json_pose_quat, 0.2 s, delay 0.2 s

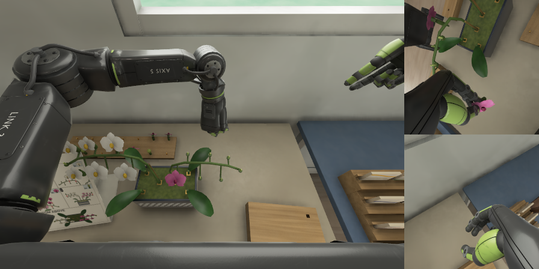R 431 -367 435, -2 55 -83, 44 -74 -50, 25, tips 15 27 124, 23 67 125, 6 67 125, -10 40 66, -21 39 60. L 442 -55 257, 40 -42 -82, 80 -27 53, 0, tips 15 -38 124, 25 -52 126, 7 -54 125, -10 -41 60, -22 -40 55. Base. Head 0 54. Camera 96 -3 684, 58 0 -81, 0 -100 0
{"right": {"position": [0.431, -0.367, 0.435], "rotation": [0.283, -0.932, -0.220, -0.059], "gripper": 0.025, "thumb": [0.015, 0.027, 0.124], "index": [0.023, 0.067, 0.125], "middle": [0.006, 0.067, 0.125], "ring": [-0.010, 0.040, 0.066], "little": [-0.021, 0.039, 0.060]}, "left": {"position": [0.442, -0.055, 0.257], "rotation": [0.297, 0.795, 0.526, 0.054], "gripper": 0.000, "thumb": [0.015, -0.038, 0.124], "index": [0.025, -0.052, 0.126], "middle": [0.007, -0.054, 0.125], "ring": [-0.010, -0.041, 0.060], "little": [-0.022, -0.040, 0.055]}, "base": [0.000, 0.000, 0.000], "head": [0.002, 0.948]}

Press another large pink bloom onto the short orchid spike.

{"right": {"middle": [0.006, 0.066, 0.125], "ring": [-0.010, 0.041, 0.066], "little": [-0.021, 0.039, 0.059]}, "left": {"position": [0.421, -0.047, 0.295], "rotation": [0.296, 0.909, 0.290, -0.036], "thumb": [0.016, -0.043, 0.123], "index": [0.024, -0.050, 0.126], "middle": [0.006, -0.052, 0.125]}}
